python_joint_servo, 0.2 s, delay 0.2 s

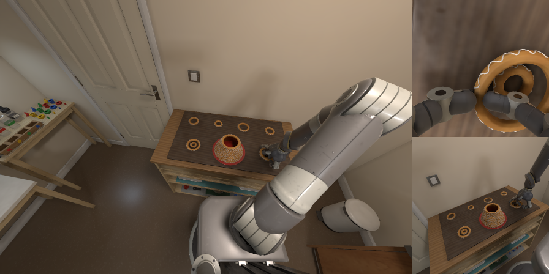R joints 49 39 12 121 -14 16 -35, 454 -273 46, 15 0 -99, 99 1 15, 6, tips 0 -17 158, 30 102 173, 0 13 161, -30 100 174. Torso joints 861. Base. Camera 15 156 872, 61 0 -79, 0 -100 0
arm.servo_j([0.849, 0.684, 0.215, 2.113, -0.246, 0.280, -0.603])
arm.gripper.move(0.006)
arm.move_thumb(0.000, -0.017, 0.158)
arm.move_index(0.030, 0.102, 0.173)
arm.move_middle(0.000, 0.013, 0.161)
arm.move_ring(-0.030, 0.100, 0.174)
torso.move(0.861)
base.move(0.000, 0.000, 0.000)

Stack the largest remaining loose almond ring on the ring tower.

arm.servo_j([0.914, 0.557, 0.303, 2.179, -0.214, 0.326, -0.635])
arm.gripper.move(0.000)
arm.move_thumb(0.000, -0.013, 0.157)
arm.move_index(0.030, 0.097, 0.175)
arm.move_middle(0.000, 0.007, 0.158)
arm.move_ring(-0.030, 0.099, 0.175)
